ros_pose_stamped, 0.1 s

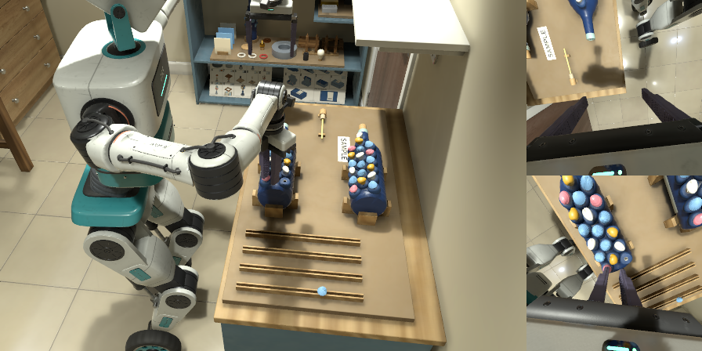R 415 -116 156, 1 0 -100, 72 -70 0, 24. L 430 383 254, 0 0 -100, -99 12 0, 128. Base. Camera 385 -976 988, 1 72 -69, 100 -1 0
right_pose: {position: {x: 0.4150, y: -0.1165, z: 0.1565}, orientation: {x: -0.921, y: -0.390, z: -0.003, w: 0.001}}
right_gripper: {position: 0.0244}
left_pose: {position: {x: 0.4299, y: 0.3830, z: 0.2541}, orientation: {x: -0.663, y: 0.749, z: 0.000, w: 0.001}}
left_gripper: {position: 0.1280}
base: {forward: 0.0000, left: 0.0000, turn_left: 0.000}

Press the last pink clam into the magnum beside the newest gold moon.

right_pose: {position: {x: 0.4149, y: -0.1161, z: 0.1479}, orientation: {x: -0.921, y: -0.390, z: -0.001, w: 0.000}}
right_gripper: {position: 0.0245}
left_pose: {position: {x: 0.4308, y: 0.3829, z: 0.2533}, orientation: {x: -0.663, y: 0.749, z: 0.001, w: 0.000}}
base: {forward: 0.0002, left: 0.0000, turn_left: 0.000}
